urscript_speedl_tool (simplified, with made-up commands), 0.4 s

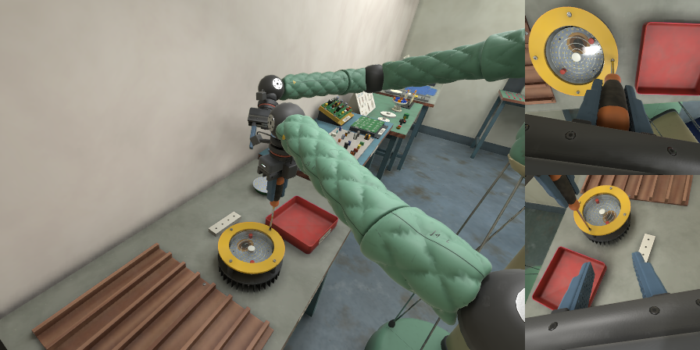R 32 392 792, -10 71 -70, -99 0 13, 50. L 78 437 601, 0 100 1, 78 0 62, 27. Base. Camera 658, 5 53 84, 100 -9 0

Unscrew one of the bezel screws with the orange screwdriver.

right: speedl(in_tool([0.000, 0.000, 0.000, 0.00, 0.00, 0.00]), a=5)
right: rq_move(140)
left: speedl(in_tool([0.001, 0.004, 0.000, 0.00, 0.00, -1.91]), a=5)
left: rq_move(255)
set_base([0.000, 0.000, 0.000])
